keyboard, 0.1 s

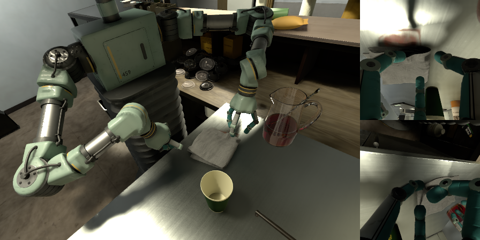R -116 544 450, 30 91 29, 82 -40 40, 10, tips 0 0 147, 17 10 109, -17 10 108. L 142 543 498, -21 95 -22, 97 19 -12, 56, tips 0 36 146, 31 -18 147, -31 -18 147. Camera 1519, -10 68 73, 99 15 0

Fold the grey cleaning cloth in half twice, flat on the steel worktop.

R> d10 r1 w1 k2 q3 j2 L> a3 f2 s9 i2 e2 l3
